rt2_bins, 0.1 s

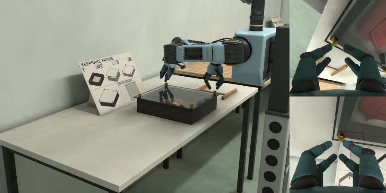R 596 -82 934, 38 3 -93, -18 98 -4, 23, tips 19 -20 131, 19 20 131, -19 10 131, -19 -10 131. L 286 -83 933, 15 -22 -96, 82 57 0, 24, tips 19 20 131, 19 -20 131, -19 -26 131, -19 26 131. Base. Camera -462 1672 1446, 54 -79 -30, -82 -57 0

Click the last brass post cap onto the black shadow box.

0 129 126 127 128 135 127 201 128 128 128 128 128 128 128 128 128 128 128 128 130 129 127 130 130 128 201 128 128 128 128 128 128 128 128 128 128 128 128 128 128 128
